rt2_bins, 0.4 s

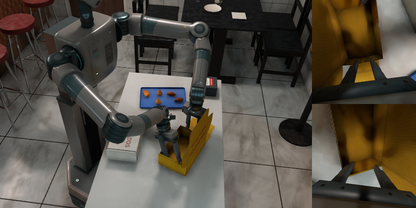R 609 -108 76, 42 -18 -89, 88 -16 44, 80. L 607 120 85, -1 0 -100, -100 2 1, 46. Base. Camera 1052 -1014 1371, -38 63 -67, 85 52 0

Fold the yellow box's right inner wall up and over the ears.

0 127 125 129 128 128 128 96 128 128 128 128 128 128 162 128 128 128
